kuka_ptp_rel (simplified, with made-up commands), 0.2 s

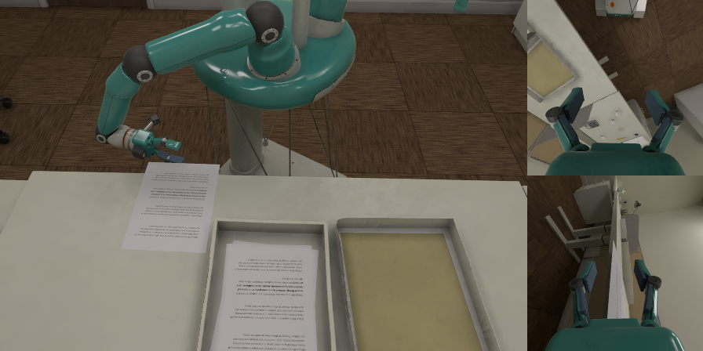R joints 128 78 62 42 111 -78, -50 -480 10, 96 27 -7, 10 -10 99, 63. L joints -38 52 30 -17 110 34, 504 -43 453, 0 0 -100, 0 100 0, 96. Torso joints 571. Camera 647 -1065 920, -37 54 -75, 83 56 0

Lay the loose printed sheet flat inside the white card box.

R: PTP_REL {A1 0.01, A2 1.73, A3 -2.01, A4 0.60, A5 1.40, A6 -0.94}
L: PTP_REL {A1 -0.03, A2 0.07, A3 -0.13, A4 -0.01, A5 0.07, A6 0.00}
